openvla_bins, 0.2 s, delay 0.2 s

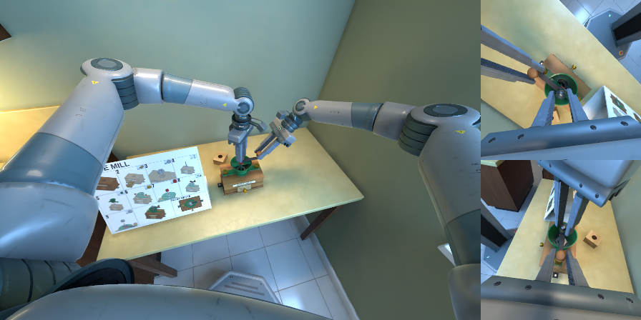R 85 -27 730, -62 63 47, -26 -72 64, 27. L 4 -16 708, 0 66 75, -44 67 -59, 31. Base. Camera 715, 0 -66 -75

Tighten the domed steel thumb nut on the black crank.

128 128 128 128 128 128 54 128 128 128 128 156 160 0 128 128 128
